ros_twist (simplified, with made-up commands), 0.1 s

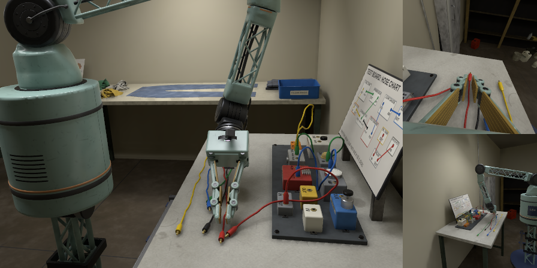R -113 -510 31, -83 -1 -56, -1 100 0, 14. Base. Camera -886 -612 501, 93 18 -31, 17 -98 -5

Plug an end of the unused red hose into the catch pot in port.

twist: {linear: {x: 0.003, y: -0.001, z: -0.038}, angular: {x: 0.00, y: 0.00, z: 0.00}}
gripper: {position: 0.014}
cmd_vel: {linear: {x: 0.000, y: 0.000}, angular: {z: 0.00}}
